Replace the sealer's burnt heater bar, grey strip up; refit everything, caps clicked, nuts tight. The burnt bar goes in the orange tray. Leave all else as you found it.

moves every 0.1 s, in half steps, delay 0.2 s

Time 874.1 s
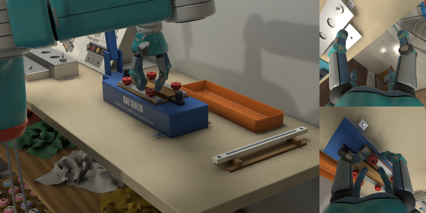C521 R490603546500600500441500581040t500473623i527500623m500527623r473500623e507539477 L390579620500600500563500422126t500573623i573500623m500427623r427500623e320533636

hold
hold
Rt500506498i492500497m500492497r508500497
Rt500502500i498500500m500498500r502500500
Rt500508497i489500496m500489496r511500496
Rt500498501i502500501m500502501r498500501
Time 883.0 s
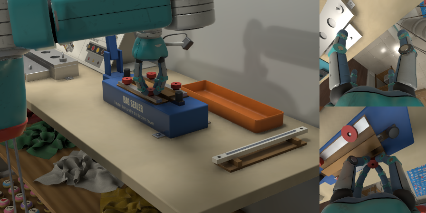C521 R490605546501600500450500413020t500484623i517500623m500517624r483500623e507541476 L390579620500600500563500422126t500573623i573500623m500427623r427500623e320532636

R500496497500378500500t500509496i489500495m499487494r510500495
R500498497500380500500t500510495i487500494m499486493r511500494
R500498497500380500500t500511495i486500493m499485493r512500494e500500500
R500496497500378500500
R501496499500378500500m499485493
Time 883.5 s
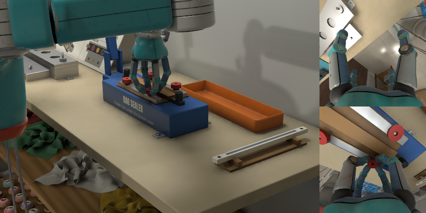C521 R490605545501600500564500423020t500483623i517500623m500517623r483500622e507542476 L390579620500600500563500422126t500573623i573500623m500427623r427500623e320532636

R501496499501378499500m499485493
R501496499501378499500
R501496499500378500500
R500496500500378500500e500498500
R500496500500378500500
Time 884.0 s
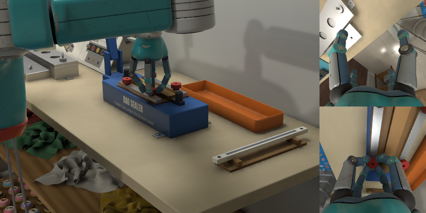C521 R490605545501600501597499524020t500483623i517500623m500517623r483500622e507543476 L390579620500600500563500422126t500573623i573500623m500427623r427500623e320532636

R500496500500380500500
R500496500500378500500t500510495i488500495m499487494r509500496
R499496499501378499500i487500494m499486494
R499496499501386499500t500508496i490500496m499489495r508500497
R500496500500430500500t500503499i496500499m500496499r503500499
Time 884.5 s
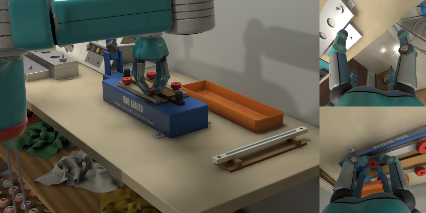C521 R490605545500600500532500595020t500483623i517500623m500517624r483500623e507544476 L390579620500600500563500422126t500573623i573500623m500427623r427500623e320532636

R500496500500484500500t500499500i501500500m500501500r499500500
R499498499500546500500t500498500i502500500m500502500r498500500
R499498499500594500500t500497499i503500499m500503499r497500499e500494500
R499498499500616500500t500496499i504500499m500504499r496500499
R499496499500620500500t500493500i506500499m500507499r494500500
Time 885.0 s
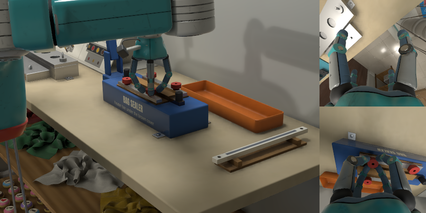C521 R490605545500600500525500597025t500481623i520500624m500520624r481500623e507544476 L390579620500600500563500422126t500573623i573500623m500427623r427500623e320532636

R499498499500620500500t500495500i505500500m500505500r495500501
R499498499500622500500i503500500m500503500
R499498499500620500500
R499498499500620500500e499490501
R500498500500622500500
